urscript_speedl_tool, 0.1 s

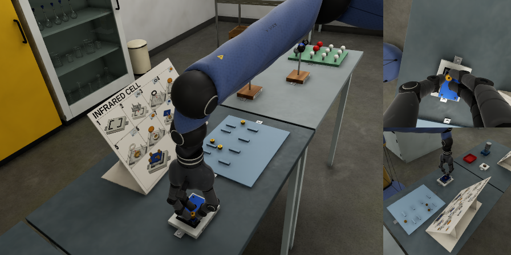R -56 626 526, -5 100 3, -93 -6 36, 6, tips 0 -15 177, 15 13 178, -15 13 178. Camera 684, -6 57 82, 100 10 0

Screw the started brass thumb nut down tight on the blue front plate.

speedl(in_tool([-0.006, 0.003, -0.011, 0.02, 0.00, -1.88]), a=5)
rq_move(233)
set_thumb([0.000, 0.000, 0.000])
set_index([0.000, 0.000, 0.000])
set_middle([0.000, 0.000, 0.000])
